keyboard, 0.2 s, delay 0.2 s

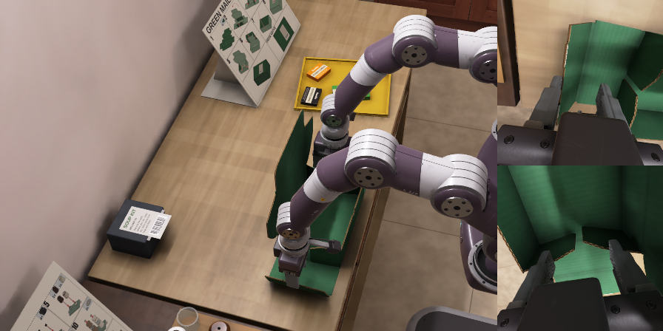R 118 1402 1207, 0 100 0, -94 0 34, 73. L 8 1404 901, 2 100 6, 34 -6 94, 47. Base. Camera 1489, -6 75 66, 100 7 0

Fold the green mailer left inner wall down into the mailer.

L> a4 r12 s9 x1
